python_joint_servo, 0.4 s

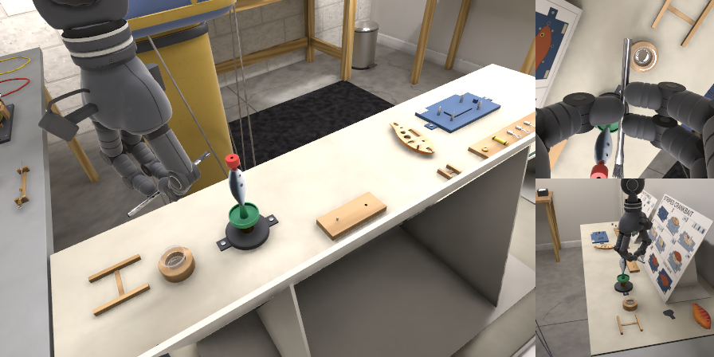R joints 114 36 -126 117 -63 7 -39, 679 -194 200, 0 -1 -100, -90 -44 0, 0, tips 0 -12 159, 15 9 160, -15 8 160. Torso joints 827. Base. Camera 1037 -197 484, -68 30 -66, 48 87 -10
arm.servo_j([1.984, 0.621, -2.201, 2.040, -1.096, 0.122, -0.684])
arm.gripper.move(0.000)
arm.move_thumb(0.000, -0.012, 0.159)
arm.move_index(0.015, 0.009, 0.160)
arm.move_middle(-0.015, 0.008, 0.160)
torso.move(0.827)
base.move(0.000, 0.000, 0.000)

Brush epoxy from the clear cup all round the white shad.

arm.servo_j([1.969, 0.625, -2.200, 2.039, -1.093, 0.108, -0.642])
arm.move_thumb(0.000, -0.007, 0.157)
arm.move_index(0.015, 0.001, 0.155)
arm.move_middle(-0.015, -0.001, 0.154)
